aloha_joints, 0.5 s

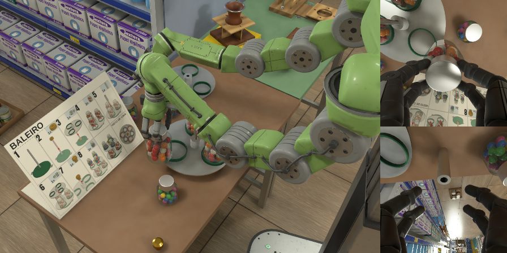R joints 8 40 9 42 151 73 87, 756 -321 132, 45 -20 -87, 39 92 -1, 66, tips 18 -41 147, 18 41 147, -18 41 147, -18 -41 147. L joints -21 27 24 66 109 160 37, 573 16 227, 1 1 -100, 5 100 1, 38, tips 19 27 146, 18 -27 146, -18 -26 146, -18 26 147. Torso joints 811. Base. Camera 206 823 1197, 21 -65 -73, -95 -31 0
[-0.359, 0.479, 0.417, 1.156, 1.902, 2.787, 0.648, 0.30, 0.019, 0.027, 0.146, 0.018, -0.027, 0.146, -0.018, -0.026, 0.146, -0.018, 0.026, 0.147, 0.131, 0.691, 0.165, 0.730, 2.633, 1.279, 1.516, 0.53, 0.018, -0.041, 0.147, 0.018, 0.041, 0.147, -0.018, 0.041, 0.147, -0.018, -0.041, 0.147, 0.811, 0.000, 0.000, 0.000]

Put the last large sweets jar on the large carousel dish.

[-0.494, 0.567, 0.194, 1.217, 2.086, 2.589, 0.961, 0.19, 0.018, 0.010, 0.141, 0.018, -0.001, 0.137, -0.018, -0.001, 0.137, -0.018, 0.002, 0.137, 0.130, 0.689, 0.165, 0.731, 2.632, 1.280, 1.517, 0.53, 0.018, -0.041, 0.147, 0.018, 0.042, 0.147, -0.018, 0.041, 0.147, -0.018, -0.042, 0.147, 0.811, 0.000, 0.000, 0.001]
